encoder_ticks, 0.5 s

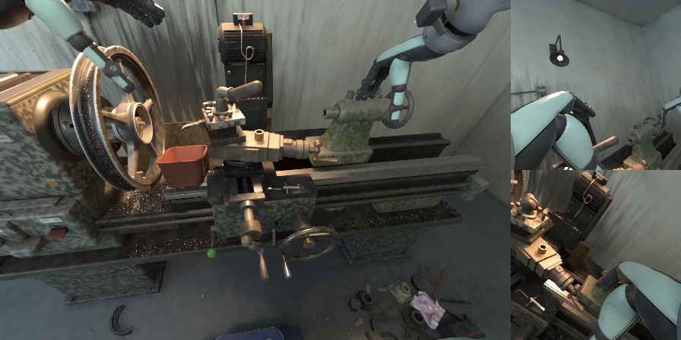R joints 111 69 -79 116 -98 88 -134, 499 -320 349, 0 0 -100, 100 0 0, 96, tips 15 -12 123, 21 106 124, 4 106 125, -13 107 122. L joints 102 66 -65 129 84 -42 58, 456 101 471, 25 -68 -69, -76 31 -58, 96, tips 15 12 123, 21 -106 124, 4 -106 125, -13 -107 122. Torso joints 374. Camera 132 -11 517, 75 -10 -66, -13 -99 0
3307,2835,1153,3365,938,3054,524,96,15,-12,123,21,106,124,4,106,125,-13,107,122,3212,2799,1311,3515,3007,1576,2706,96,15,12,123,21,-106,124,4,-106,125,-13,-107,122,374

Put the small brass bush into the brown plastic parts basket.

3306,2836,1152,3367,938,3053,525,96,15,-12,123,21,106,124,4,106,125,-13,107,122,3376,2717,1172,3512,2993,1606,2704,96,15,12,123,21,-106,124,4,-106,125,-13,-107,122,375
